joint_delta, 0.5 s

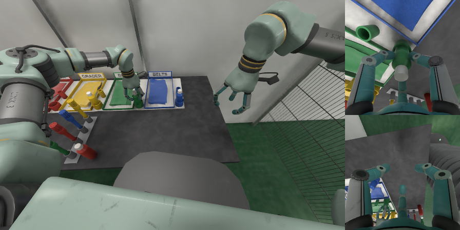R joints 105 39 -88 114 -114 118 65, 435 -160 1059, 0 0 -100, -88 48 0, 62, tips 0 -39 146, 33 20 146, -34 19 146. L joints 98 41 -111 80 -108 89 -95, 574 296 905, 1 0 -100, -28 -96 0, 36, tips 0 24 147, 23 -13 146, -23 -13 146. Torso joints 357. Base. Head 8 52. Camera 101 11 1384, 61 9 -79, 14 -99 0

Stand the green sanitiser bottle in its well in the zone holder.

R500500500499500500500501t500500500i500500500m500500500 L498499499499499500499512t500508500i506496500m494496500 B500500500
